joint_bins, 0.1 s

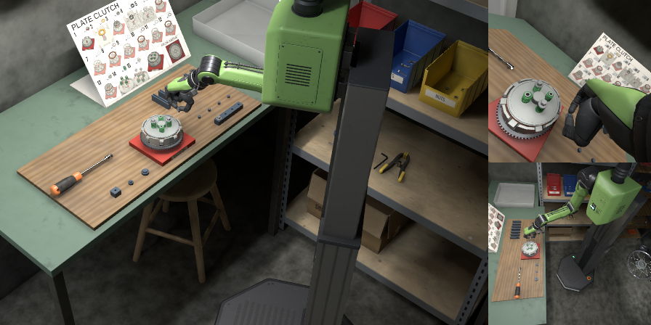R joints -9 18 106 -62 30, 443 -287 964, 3 -1 -100, 93 -36 4, 1, tips 17 34 106, 18 56 108, 6 44 67, -10 41 60. Torso joints 931. Base. Camera -66 1304 2317, 13 -71 -69, -98 -21 4

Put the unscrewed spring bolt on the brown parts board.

120 136 127 132 141 1 128 128 128 128 128 128 128 128 128 128 128 128 128 128 128 128
